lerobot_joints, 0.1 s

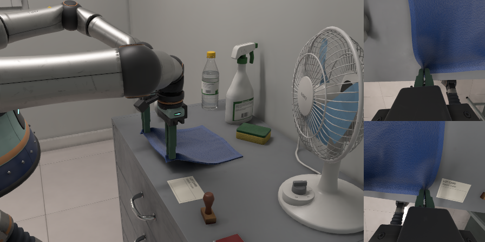R joints 93 14 -107 77 -83 75 -122, 487 -51 51, -1 0 -100, 7 -100 0, 3. L joints 96 27 -111 89 96 -72 63, 475 127 51, 0 0 -100, 6 -100 0, 3. Torso joints 336. Camera 193 -833 513, 35 84 -40, 92 -39 -1
{"right_j1.pos": 93.0, "right_j2.pos": 13.9, "right_j3.pos": -107.3, "right_j4.pos": 76.9, "right_j5.pos": -82.7, "right_j6.pos": 74.6, "right_j7.pos": -122.4, "right_grip.pos": 4, "left_j1.pos": 96.3, "left_j2.pos": 27.1, "left_j3.pos": -111.2, "left_j4.pos": 88.5, "left_j5.pos": 96.3, "left_j6.pos": -72.1, "left_j7.pos": 62.8, "left_grip.pos": 4, "t1.pos": 336.5}

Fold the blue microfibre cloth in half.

{"right_j1.pos": 97.7, "right_j2.pos": 14.8, "right_j3.pos": -104.8, "right_j4.pos": 80.8, "right_j5.pos": -79.8, "right_j6.pos": 78.7, "right_j7.pos": -119.9, "right_grip.pos": 3, "left_j1.pos": 102.1, "left_j2.pos": 30.0, "left_j3.pos": -110.2, "left_j4.pos": 93.3, "left_j5.pos": 100.1, "left_j6.pos": -75.8, "left_j7.pos": 63.7, "left_grip.pos": 0, "t1.pos": 336.6}
